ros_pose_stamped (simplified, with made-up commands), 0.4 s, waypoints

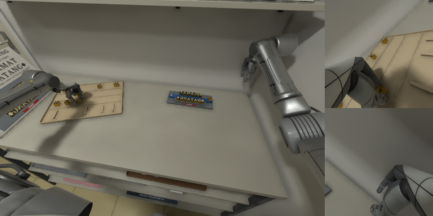R 879 -191 965, 0 0 -100, 98 22 0, 18, tips 15 27 134, 17 74 135, 7 47 80, -11 43 71. L 557 689 829, 0 0 -100, -100 6 0, 9, tips 16 -32 134, 16 -67 135, 7 -47 76, -11 -44 68. Base. Head 18 45. Camera 133 28 1372, 67 22 -71, 31 -95 0
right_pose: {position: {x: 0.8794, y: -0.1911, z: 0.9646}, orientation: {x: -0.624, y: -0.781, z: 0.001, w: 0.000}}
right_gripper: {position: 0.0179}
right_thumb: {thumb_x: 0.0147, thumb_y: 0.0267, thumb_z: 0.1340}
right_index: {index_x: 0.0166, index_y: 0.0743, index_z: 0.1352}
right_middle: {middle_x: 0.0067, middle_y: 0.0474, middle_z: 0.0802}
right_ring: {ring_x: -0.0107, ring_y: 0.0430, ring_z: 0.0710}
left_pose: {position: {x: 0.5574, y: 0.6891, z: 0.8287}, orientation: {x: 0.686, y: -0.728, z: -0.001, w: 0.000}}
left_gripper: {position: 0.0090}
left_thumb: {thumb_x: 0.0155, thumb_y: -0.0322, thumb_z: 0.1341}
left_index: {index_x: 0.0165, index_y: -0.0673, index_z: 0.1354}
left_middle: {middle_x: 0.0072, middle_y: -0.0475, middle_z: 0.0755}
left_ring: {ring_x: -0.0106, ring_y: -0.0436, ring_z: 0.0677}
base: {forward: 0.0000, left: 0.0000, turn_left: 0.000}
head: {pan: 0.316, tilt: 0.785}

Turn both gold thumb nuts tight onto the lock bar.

right_pose: {position: {x: 0.8465, y: -0.1335, z: 0.9324}, orientation: {x: -0.613, y: -0.790, z: 0.001, w: -0.001}}
right_gripper: {position: 0.0178}
right_thumb: {thumb_x: 0.0148, thumb_y: 0.0262, thumb_z: 0.1336}
right_index: {index_x: 0.0161, index_y: 0.0743, index_z: 0.1353}
right_middle: {middle_x: 0.0065, middle_y: 0.0476, middle_z: 0.0800}
right_ring: {ring_x: -0.0107, ring_y: 0.0436, ring_z: 0.0705}
left_pose: {position: {x: 0.5835, y: 0.6268, z: 0.8625}, orientation: {x: 0.715, y: -0.699, z: -0.001, w: 0.001}}
left_gripper: {position: 0.0000}
left_thumb: {thumb_x: 0.0175, thumb_y: -0.0500, thumb_z: 0.1287}
left_index: {index_x: 0.0198, index_y: -0.0503, index_z: 0.1294}
left_middle: {middle_x: 0.0073, middle_y: -0.0476, middle_z: 0.0706}
left_ring: {ring_x: -0.0105, ring_y: -0.0446, ring_z: 0.0626}
base: {forward: 0.0000, left: -0.0001, turn_left: 0.000}
